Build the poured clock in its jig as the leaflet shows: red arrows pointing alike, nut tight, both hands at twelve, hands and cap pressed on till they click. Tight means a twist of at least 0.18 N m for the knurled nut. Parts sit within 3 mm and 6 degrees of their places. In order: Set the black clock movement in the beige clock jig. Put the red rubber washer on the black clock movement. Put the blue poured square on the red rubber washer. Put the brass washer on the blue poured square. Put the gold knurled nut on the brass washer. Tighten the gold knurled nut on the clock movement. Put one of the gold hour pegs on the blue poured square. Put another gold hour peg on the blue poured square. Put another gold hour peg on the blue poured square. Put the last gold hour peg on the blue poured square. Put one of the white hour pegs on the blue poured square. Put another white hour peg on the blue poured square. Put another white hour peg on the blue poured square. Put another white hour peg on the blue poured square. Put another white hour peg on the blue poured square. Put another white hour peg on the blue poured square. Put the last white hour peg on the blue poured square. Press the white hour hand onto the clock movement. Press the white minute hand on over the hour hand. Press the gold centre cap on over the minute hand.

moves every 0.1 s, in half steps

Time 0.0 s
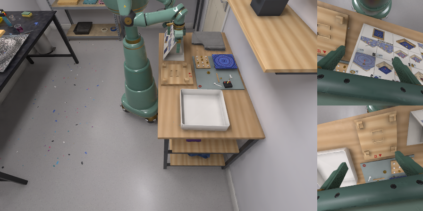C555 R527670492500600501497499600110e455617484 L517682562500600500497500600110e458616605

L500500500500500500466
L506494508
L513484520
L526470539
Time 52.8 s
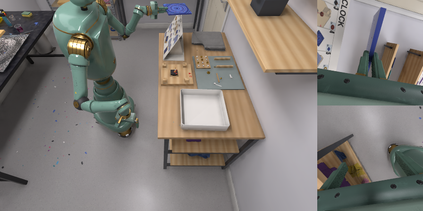C555 R447741382500600500402500518110e379702400 L515653582597506524505400505009e423706593

R501498502 L514512391503508496500
R511492514 L510516391500508496500
R524484531 L507518390500510496500
R539474552e525478470 L503520392501510497500
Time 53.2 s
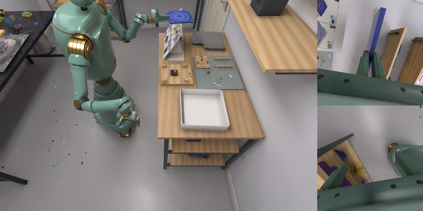C555 R450739385500600500402500518110e381701398 L518656558598504518503400503009e426708580

R553466568e539464457 L500524394501508497500
R564456582502502499500e563460456 L494530392501508497500
R574450593e584462466 L493536393501508497500
R576446599e599464479 L492544400501508497500
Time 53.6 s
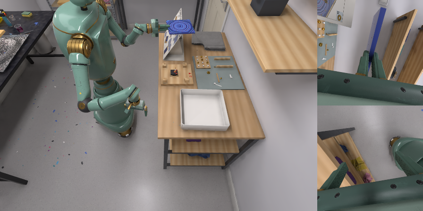C555 R463731401500600500402500519110e394693390 L517662535599502514502400502009e425709568

R577444600502502499500e609454483 L490552405501508497500
R577444600 L486562411502508499500
R576446599 L482568417502508499500
R578448602504502498500e613460532 L483578428501508497500
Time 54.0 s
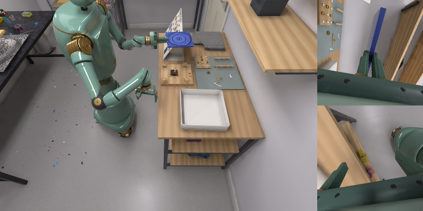C555 R479720422499600499402499520110e417685390 L515675515600501509501400501009e421711561

R579448604e612452539 L484588439501506497500
R582450605 L487596451499506498500
R579454604502502499500e600460569 L488598461500506500500e484506503
R579458608e594458579 L491596471502506499500e488504508
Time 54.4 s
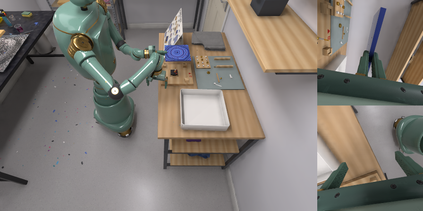C555 R493711441499600500402499521110e441675401 L513693505600500505500400501009e416713560

R579462608501502497500e585464592 L491590482501506497500e492504506
R579468608e575472608 L495580489e494502505
R575472604e562476614 L497568493
R546482569 L498538496500502500500
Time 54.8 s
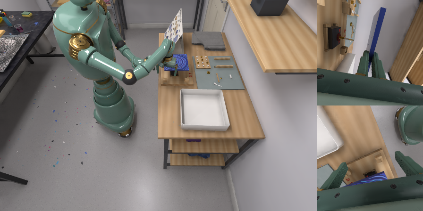C555 R512703465499600500403499522110e457668423 L511713501600499502499400500009e415713560

R516492528 L497512499
hold
hold
hold
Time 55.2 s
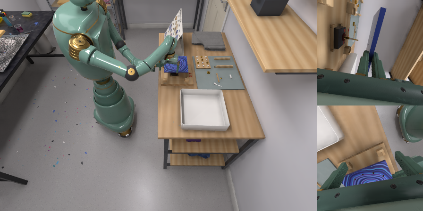C555 R514702469500600500402500522110e458667427 L511715501600499501499400500009e415714561

hold
L498496501
R498498501 L498494501
hold
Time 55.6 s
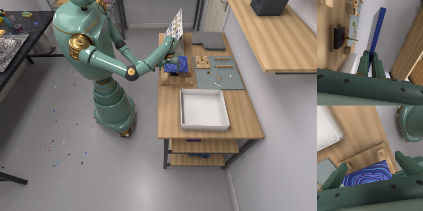C555 R514702469500600500402500522110e458667427 L511715501600499501499400500009e415714561

hold
hold
R527496538 L498518501
R554494576502502499500 L498536501
